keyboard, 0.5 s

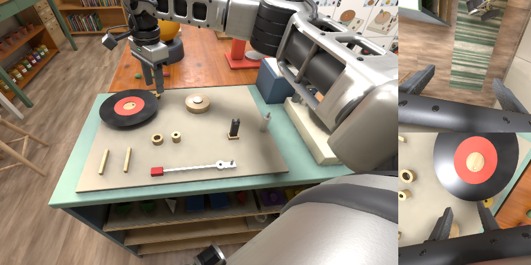R -130 298 457, -3 100 -3, -68 0 74, 47. L -429 179 -51, 0 100 0, 4 0 -100, 110. Base. Head -32 48. Camera 390, 0 74 67, 100 0 0

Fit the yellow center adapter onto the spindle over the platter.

R> a7 f33 w49 i1 l1
